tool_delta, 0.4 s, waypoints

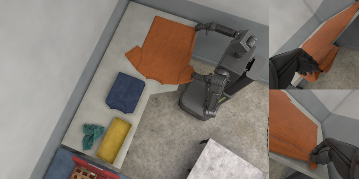R 573 1991 1205, -15 98 9, -84 -17 52, 0, tips 13 34 106, 18 45 106, 3 46 106, -11 38 102, -23 40 92. L 500 1984 707, -21 97 14, 80 25 -54, 0, tips 12 -36 105, 19 -43 106, 4 -43 106, -10 -39 103, -24 -40 91. Base. Camera 2825, -3 96 28, 100 3 0

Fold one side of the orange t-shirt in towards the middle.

R502511488502499500500t507543471i497476486m501486492r500500499l500500500 L495469475504500500500t507456472i496527485m500514492r500500500l500500500 B500500500
